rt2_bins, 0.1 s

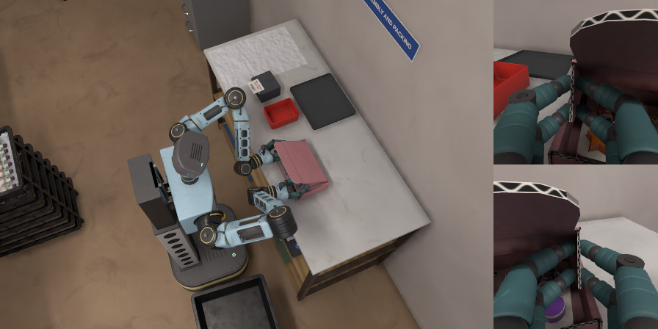R 505 -110 904, 99 -10 -9, -11 -99 -6, 0, tips 19 -6 130, 19 8 130, -19 8 131, -19 -6 130. L 491 106 903, 97 23 -9, 24 -97 6, 0, tips 18 6 130, 19 -8 131, -19 -8 131, -19 6 131. Base. Camera 89 -712 2519, 12 44 -89, 95 -32 -3

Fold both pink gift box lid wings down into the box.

0 128 128 128 128 128 128 255 128 128 128 128 128 128 128 128 128 128 128 128 128 128 128 128 128 128 255 128 128 128 128 128 128 128 128 128 128 128 128 128 128 128
